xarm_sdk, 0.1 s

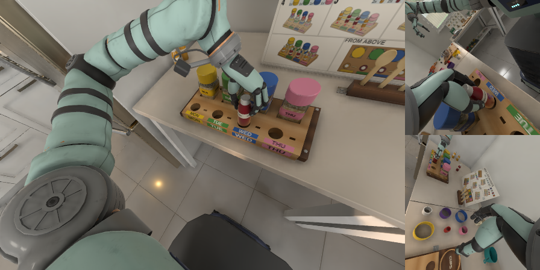R 505 -503 1091, 0 0 -100, 68 74 0, 64, tips 12 1 105, 18 78 105, 4 78 105. L 468 117 893, -2 -2 -100, 6 100 -2, 25, tips 14 -20 105, 18 -57 106, 4 -56 105. Base. Head 33 40. Camera 253 46 1150, 35 42 -84, 51 -84 -20
right.set_servo_cartesian([505.5, -503.2, 1090.9, 179.8, 0.1, 137.5])
right.set_gripper_position(675)
right.move_thumb(12.3, 1.1, 104.8)
right.move_index(18.3, 77.7, 105.5)
right.move_middle(3.8, 77.8, 105.2)
left.set_servo_cartesian([468.4, 117.3, 893.1, -178.9, -0.9, 176.8])
left.set_gripper_position(259)
left.move_thumb(13.5, -19.7, 104.7)
left.move_index(18.2, -57.5, 105.8)
left.move_middle(3.5, -56.1, 105.3)
base.move(0.0, 0.0, 0.0)
head.move(33.1, 40.2)

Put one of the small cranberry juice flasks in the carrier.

right.set_servo_cartesian([505.3, -503.3, 1091.0, 179.9, 0.0, 137.5])
right.set_gripper_position(676)
right.move_thumb(11.8, 1.3, 104.8)
right.move_index(18.4, 77.9, 105.4)
left.set_servo_cartesian([468.1, 116.9, 887.8, -178.9, -0.9, 176.8])
left.set_gripper_position(104)
left.move_thumb(16.2, -41.7, 98.5)
left.move_index(17.2, -42.1, 101.5)
left.move_middle(3.8, -50.4, 103.3)
base.move(-0.2, -0.1, 0.0)
